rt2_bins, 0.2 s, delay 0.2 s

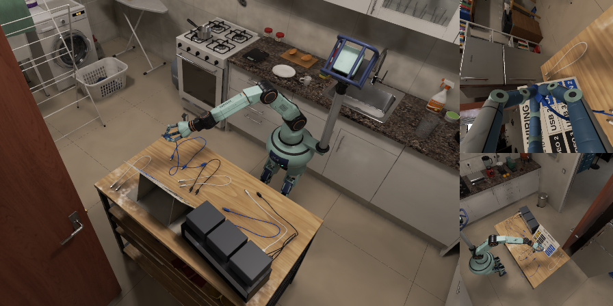R 648 -424 326, 56 -67 -49, -12 52 -85, 8, tips 0 -9 143, 13 5 145, -12 4 145. Base. Camera 1499 601 1574, -57 -40 -72, -62 78 6

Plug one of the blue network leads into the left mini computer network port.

0 124 131 162 122 116 141 255 128 128 128 127 129 128 128 128 128 128 128 128
